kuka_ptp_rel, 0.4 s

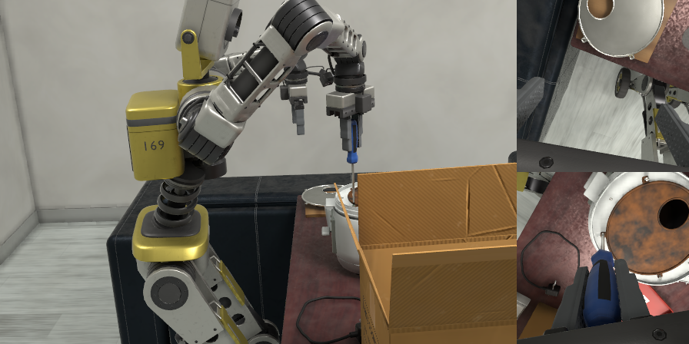R joints 141 20 -124 111 -47 68 115, 359 -69 319, 0 -1 -100, 74 67 -1, 24. L joints 132 98 -120 128 93 -103 31, 287 391 241, 0 0 -100, 0 -100 0, 110. Torso joints 396. Base. Camera 97 -1621 817, 3 94 -33, 100 -6 -7

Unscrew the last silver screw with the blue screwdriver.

R: PTP_REL {A1 -6.91, A2 3.27, A3 8.46, A4 0.44, A5 -7.43, A6 6.39, A7 -37.78}
R: GRIP(0.0)
